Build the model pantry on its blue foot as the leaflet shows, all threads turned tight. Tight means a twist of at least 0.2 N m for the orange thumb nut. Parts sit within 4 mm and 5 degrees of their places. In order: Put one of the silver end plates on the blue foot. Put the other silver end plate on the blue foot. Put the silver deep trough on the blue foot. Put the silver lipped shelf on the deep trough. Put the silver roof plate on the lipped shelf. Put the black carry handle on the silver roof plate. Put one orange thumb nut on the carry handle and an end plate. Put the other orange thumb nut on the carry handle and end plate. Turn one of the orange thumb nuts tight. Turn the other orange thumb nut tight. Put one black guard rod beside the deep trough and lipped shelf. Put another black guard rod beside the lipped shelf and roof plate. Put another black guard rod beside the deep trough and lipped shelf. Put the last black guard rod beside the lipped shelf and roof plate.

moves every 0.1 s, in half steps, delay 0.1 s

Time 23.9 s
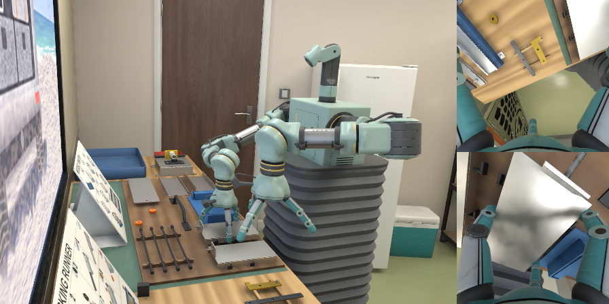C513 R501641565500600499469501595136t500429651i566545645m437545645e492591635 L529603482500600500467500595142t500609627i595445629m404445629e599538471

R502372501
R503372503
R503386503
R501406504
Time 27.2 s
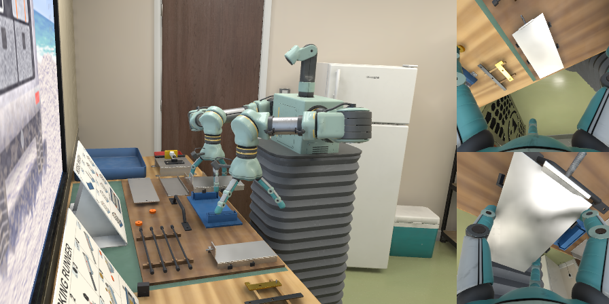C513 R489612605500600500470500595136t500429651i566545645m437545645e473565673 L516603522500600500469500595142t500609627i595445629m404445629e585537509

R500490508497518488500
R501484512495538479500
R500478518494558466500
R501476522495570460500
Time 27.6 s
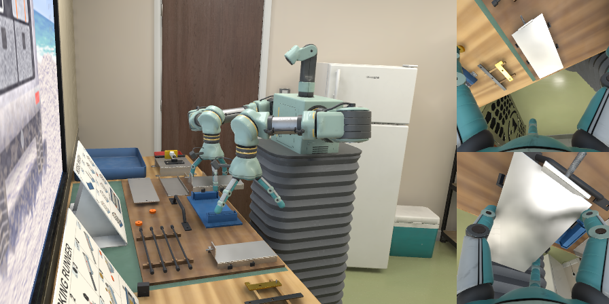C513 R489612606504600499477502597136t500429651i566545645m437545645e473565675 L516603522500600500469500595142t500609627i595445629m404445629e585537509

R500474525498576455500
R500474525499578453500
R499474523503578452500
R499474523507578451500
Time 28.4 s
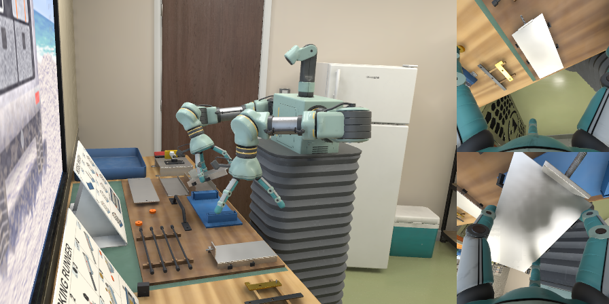C513 R490605612544588480556490582136t500429651i566545645m437545645e469565693 L516603522500600500469500595142t500609627i595445629m404445629e585537509

R500476527520570446500
R500478527522568445500
R500478527523566443500
R500478527525566443500
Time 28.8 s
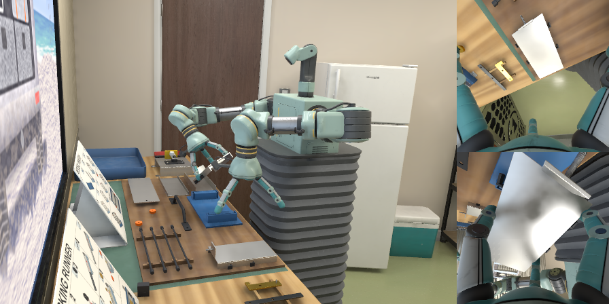C513 R490601615558575468577462552136t500429651i566545645m437545645e469566703 L516603522500600500469500595142t500609627i595445629m404445629e585537509

R501480529527564440500
R499482529529562440500
R497484532530558437500
R497484532532556437500e516532558
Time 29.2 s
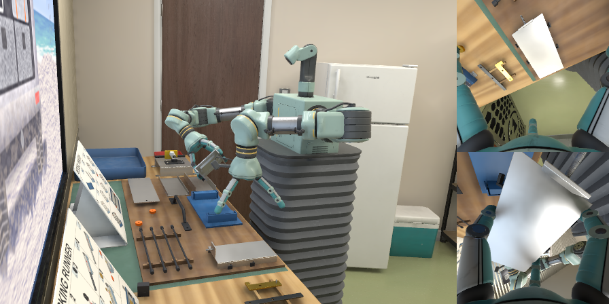C513 R490598619567560456572432516136t500429651i566545645m437545645e470568713 L516603522500600500469500595142t500609627i595445629m404445629e585537509

R496486534532554435500e522550556
R494488536532554435500e528566557
R493492539533552432500e533566560
R491494541533550430500e537566559
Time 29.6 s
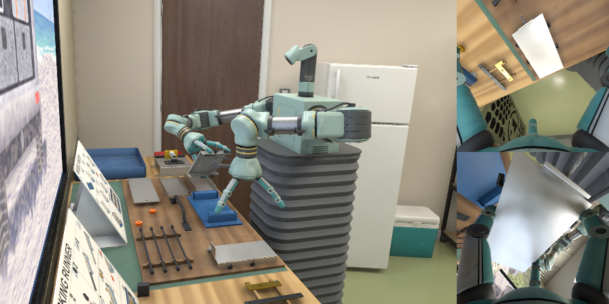C513 R489596623570545444543411484136t500429651i566545645m437545645e473574723 L516603522500600500469500595142t500609627i595445629m404445629e585537509

R490496544532548429500e540568556
R487500548532546429500e546570555
R483504551532544429500e550570554
R482508554534542426500e552558555
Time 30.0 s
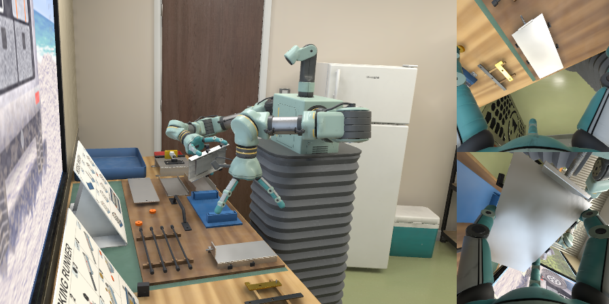C513 R487595629567529431500408460136t500429651i566545645m437545645e479585733 L516603522500600500469500595142t500609627i595445629m404445629e585537509

R482510554531540425500e554554555
R480510556531538423500e556550552
R480510556529536423500e559552550
R480510556528536421500e562550545
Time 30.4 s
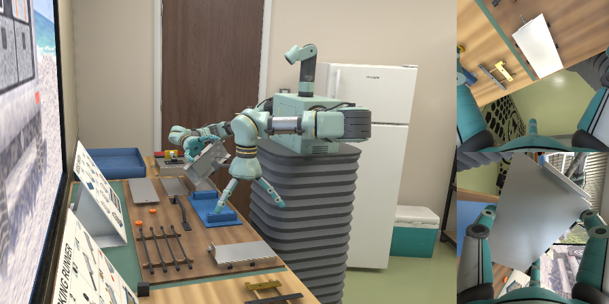C513 R484597637559517421454426450136t500429651i566545645m437545645e488594742 L516603522500600500469500595142t500609627i595445629m404445629e585537509

R480510556528534419500e564548542
R482512554526532420500e565546538
R485522549523530425500e563546530 L502498501
R489534540519526434500e558548521
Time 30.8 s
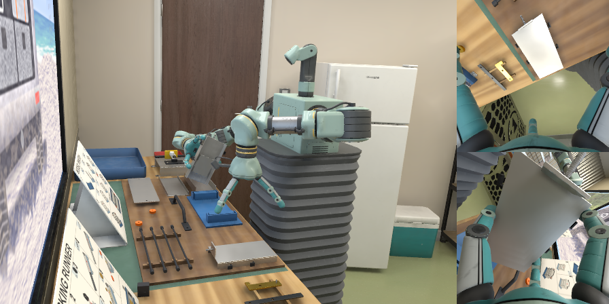C513 R480598645548506412420463454136t500429651i566545645m437545645e498602750 L516603522500600500469500595142t500609627i595445629m404445629e585537509

R494548526514520447500e553550506
R497552513509514461500e541548492
R501538504e526536488
R502520501e512520489
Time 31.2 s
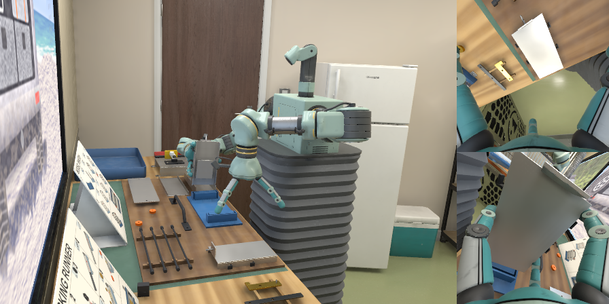C513 R478605650537501407407495463136t500429651i566545645m437545645e508609753 L516603522500600500469500595142t500609627i595445629m404445629e585537509

R502506501501500498500e502508493
hold
hold
hold
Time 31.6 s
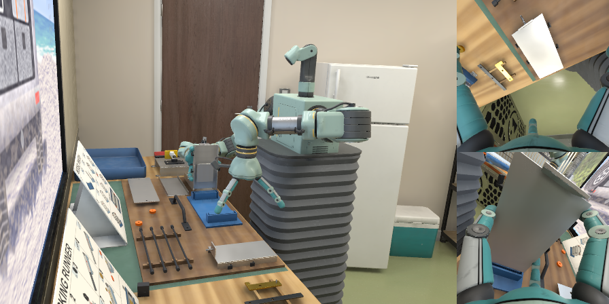C513 R478608650536500407407500464136t500429651i566545645m437545645e510612752 L516603522500600500469500595142t500609627i595445629m404445629e585537509

R502502500
R504508499
R504512499
R504512499
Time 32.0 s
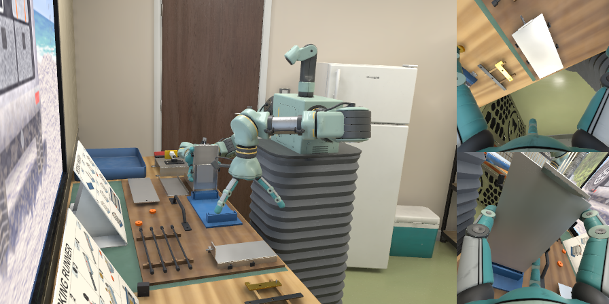C513 R478609650536500407407500464136t500429651i566545645m437545645e510612751 L516603522500600500469500595142t500609627i595445629m404445629e585537509

R504512499
R504510501
R502510501
R502508501
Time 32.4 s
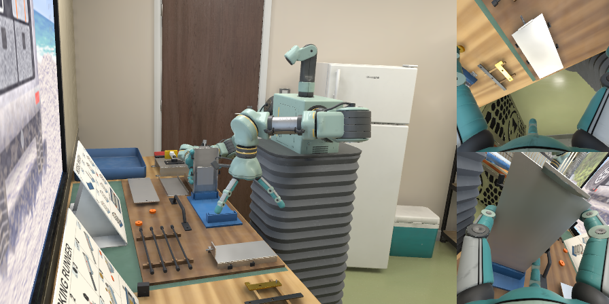C513 R478611650536500407407500464136t500429651i566545645m437545645e510613751 L516603522500600500469500595142t500609627i595445629m404445629e585537509

hold
hold
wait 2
R502502501
R502510501
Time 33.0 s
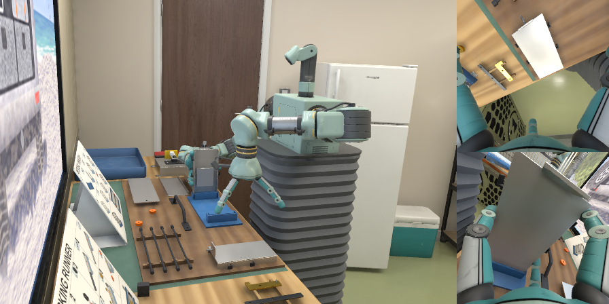C513 R478613650536500407407500464136t500429651i566546645m437545645e511614750 L516603522500600500469500595142t500609627i595445629m404445629e585537509

R500516502
R500516502
R502516501
R502516501
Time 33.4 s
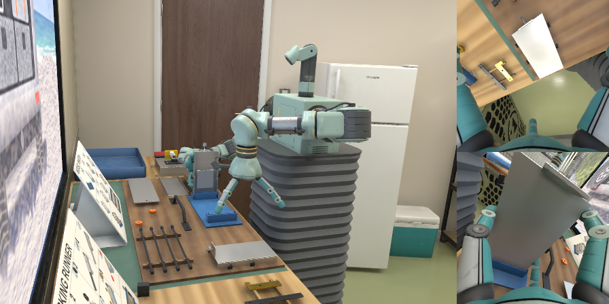C513 R478615650537500407407500463136t500429651i566546645m437545645e511615750 L516603522500600500469500595142t500609627i595445629m404445629e585537509

R502516501
R502512501
R502510501
R502510501
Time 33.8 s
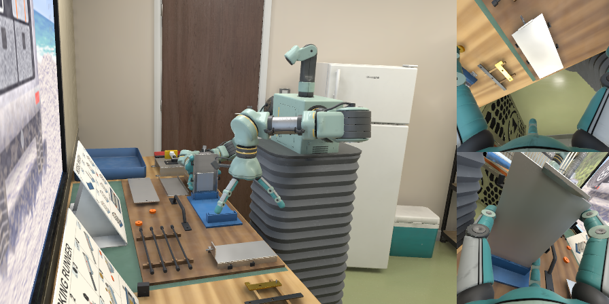C513 R478618650536500407407500464136t500429651i566546645m437545645e512616749 L516603522500600500469500595142t500609627i595445629m404445629e585537509

hold
hold
hold
Rt500494499i507504498m494503499
Rt500487496i517509491m486508494
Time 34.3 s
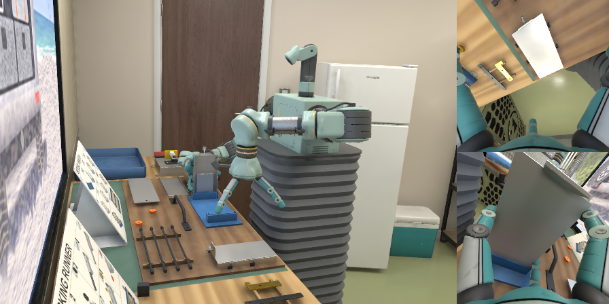C513 R478619650536500407407500464136t500430651i566546645m437545645e512616749 L516603522500600500469500595142t500609627i595445629m404445629e585537509

Rt500486496m483508492
Rt500488495i516508489m483508490
Rt500497498i507501496m489502495
Rt500502500i502498501m495498500
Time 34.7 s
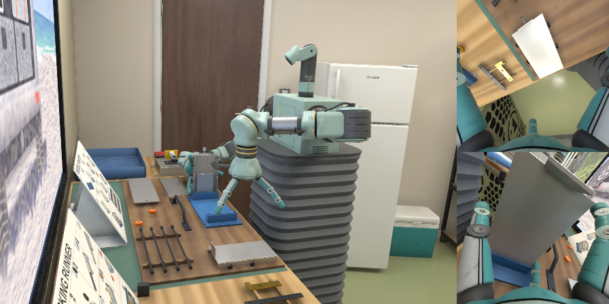C513 R478620650537500407407500463142t500415647i582554636m422553638e512616749 L516603522500600500469500595142t500609627i595445629m404445629e585537509

Rt500501500i498495504m499495503
Rt500499499i498495504m500496503
Rm500496502
Rm501494503
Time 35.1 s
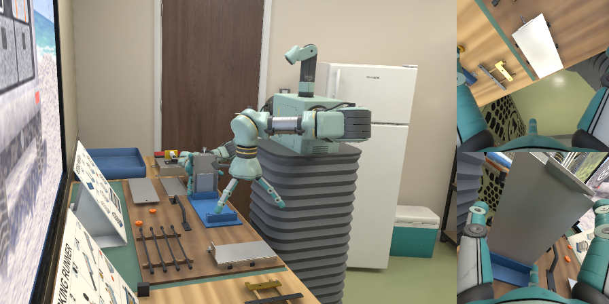C513 R478620650536500407407500464142t500416646i584551637m416552637e512616749 L516603522500600500469500595142t500609627i595445629m404445629e585537509

R502498501t500499499m502492504
Rm502490504
Rm503490505
Rm504491504
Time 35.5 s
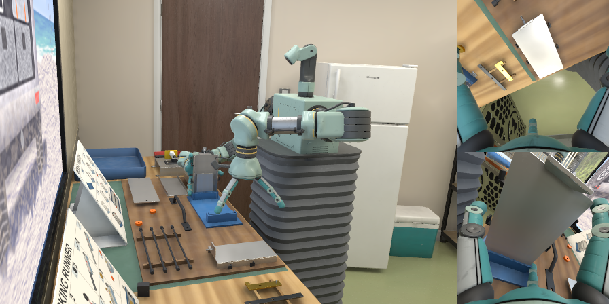C513 R478620650536501407407499464142t500414645i584549639m416548639e512616749 L516603522500600500469500595142t500609627i595445629m404445629e585537509

R503496505504494499500t500500499i490493506m512494506 L502506501t500491507i492505506m508505506
R498490519513486501500t500509502i480487510m522488510 L502524501t500488509i488507508m512507508
R489482533526476504500t500518505i469481512m533481512 L504544501
R483476551539468509500t500528506i458475509m544472510 L504554501t500488509i491505507m509505507
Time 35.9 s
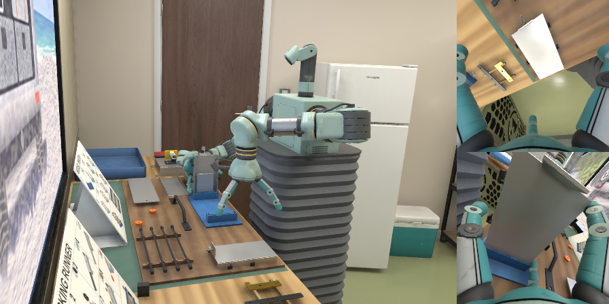C513 R477619651540504408408499460142t500418646i573543645m428544645e510615749 L515605522500600500469500595142t500600634i587450635m413450635e585538509

R480472562548466513500t500493498i506503498m494500498 L502558501t500490508i495503504m505503504
R486470571555466516500i514507495m483505495 L503558503t500492506
R490468577560472519500i519508493m475512493 L503558503i495503504m505503504
R488462577563478522500i514504494m489506496 L503558503
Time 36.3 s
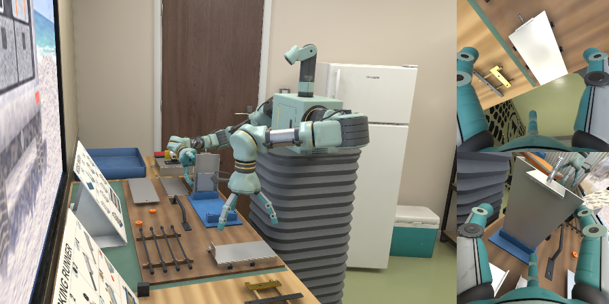C513 R474616661554529421417505445142t500419646i570543646m432540648e499602751 L516615522500600500469500595142t500590642i581453639m419453639e584541509

R488464577563482524500i509501496 L502558501t500502499i498501501m502501501
R489468573564488526500i502499499 L502558501t500494502i493504503m507504503
R490476570562494528500i496498502m501500500 L502548501t500499500i499501501m501501501
R492486568561498533500i494498503 L502530501t500495502i492504504m508504504
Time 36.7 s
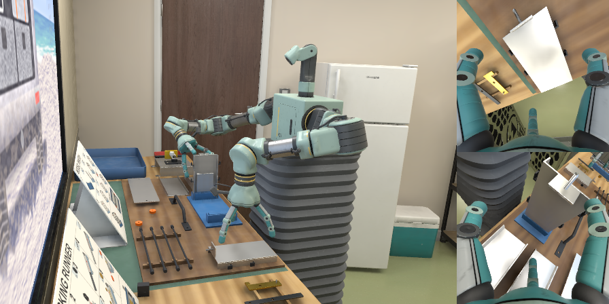C513 R473612673555560442421515441142t500415645i579545642m426543645e492585755 L516624522500600500469500595142t500587643i576456643m424456643e582545508

R493498565560502535500 Lt500491503i485509506m515509506
R494510563558506537500 Lt500486505i479512507m521512507
R494522559554512538500i498499501 Lt500505498i506497497m494497497
R493532557553514541500
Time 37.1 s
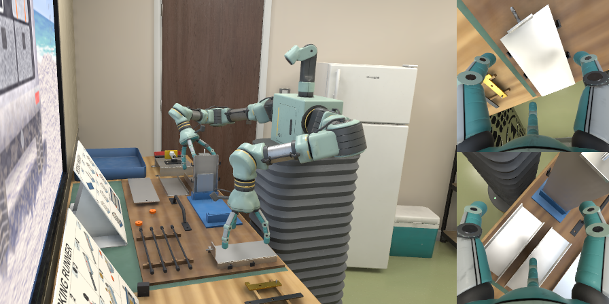C513 R471613684540585466417518448142t500415645i574543645m427543645e491574759 L516627522500600500469500595128t500576647i561465649m439465649e582547508

R495540555550518544500 Li516491494m484491494
R494544553546520545500e511500512
R495542548539520544500
R498536542532518538500
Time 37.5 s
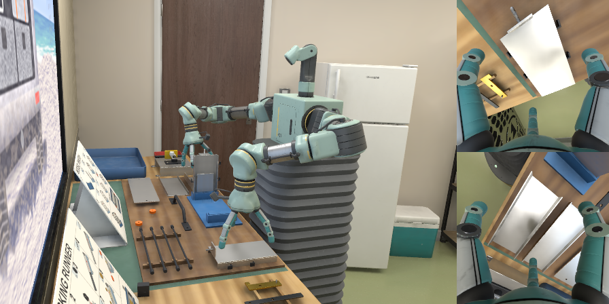C513 R469620693516598488409510460142t500415645i573542645m427543645e492571762 L516627522500600500469500595142t500589643i576456643m424456643e582547508

R499526529523514529500
R500514516
hold
hold
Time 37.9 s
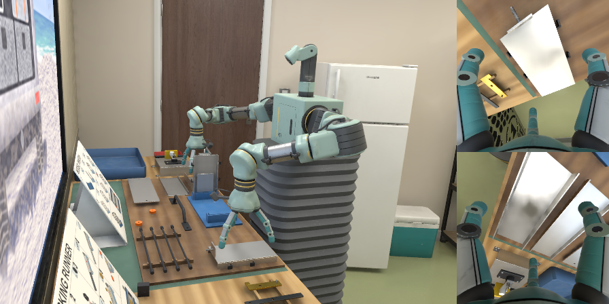C513 R468624698500600500405500468142t500415645i573542645m427543645e494572763 L516627522500600500469500595142t500589643i577456643m423456643e582547508

hold
hold
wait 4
R502500501 L502522500
L502548500
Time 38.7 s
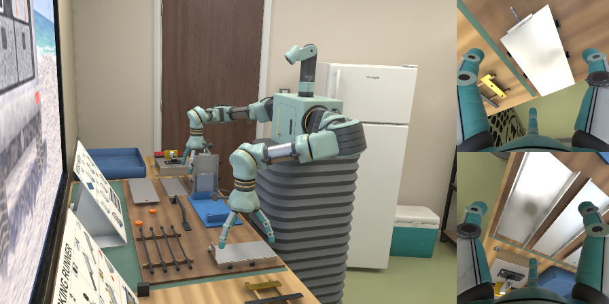C513 R468625698500600500405500468142t500415645i573542645m427543645e494572763 L516627522500600500469500595142t500589643i577456643m423456643e582547508

L502572500
R502498500 L500578500
L500572498
L502558500
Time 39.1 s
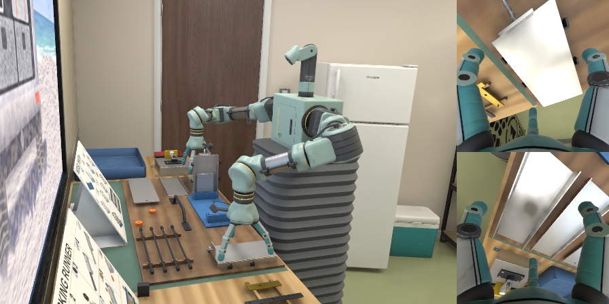C513 R468625698500600500405500468142t500415645i573542645m427543645e494572763 L516638522501600500469500595142t500589643i577456643m423456643e579550509

L502536500
L502518501
hold
hold
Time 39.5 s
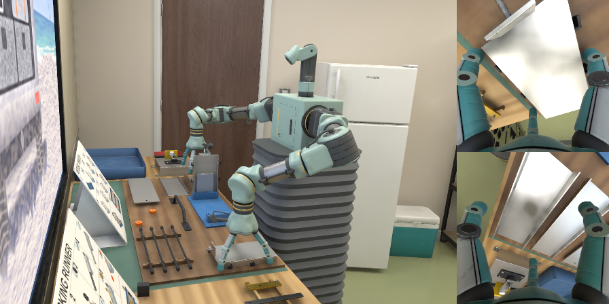C513 R468625698500600500405500468142t500415645i573542645m427543645e494572763 L516645522500600500469500595142t500589643i577456643m423456643e577554509

hold
Lt500497503i494503504m506503504
Lt500494503i490506504m510506504
Lt500482507i491505503m509505503
Lt500487505
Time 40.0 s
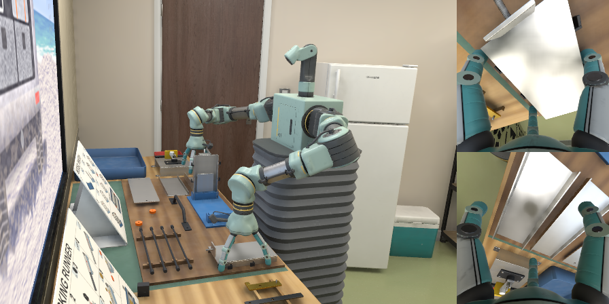C513 R468625698500600500405500468142t500415645i573542645m427543645e494572763 L516645522500600500469500595142t500585645i570459646m430459646e577554509

Lt500484506i495503501m505503501
Lt500485505i494505501m506504501
Lt500483505
Li497505500m503505500
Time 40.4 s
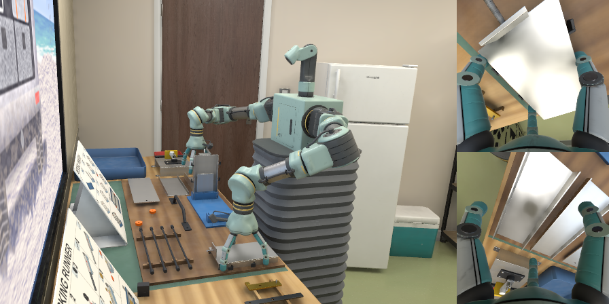C513 R468625698500600500405500468142t500415645i573542645m427543645e494572763 L515645522500600500469500595138t500577649i566459646m435460646e577554509

Li499505501m501505501
Lm500506501
Li500506501m500506501
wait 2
L502470500
L502438500
